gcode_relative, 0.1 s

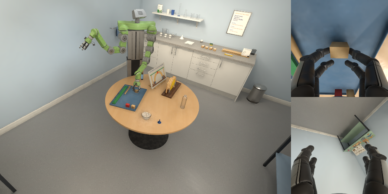R 267 -713 564, 24 -66 -71, 94 -3 34, 126, tips 18 -74 147, 18 74 147, -18 74 147, -18 -74 147. L 514 -61 43, 15 -8 -98, 46 89 0, 41, tips 18 28 147, 18 -29 146, -18 -22 145, -18 23 145. Base. Camera 2306 -318 1332, -77 17 -61, 17 98 6

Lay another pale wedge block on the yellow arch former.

T2 G91 G1 X0.1 Y0.1 Z1.2 A0.0 B0.0 C0.0 S24.4
T2 M100 (thumb) 0.0 3.2 1.6
T2 M100 (index) 0.0 -2.3 1.7
T2 M100 (middle) 0.0 -3.5 2.4
T2 M100 (ring) 0.0 3.7 2.4
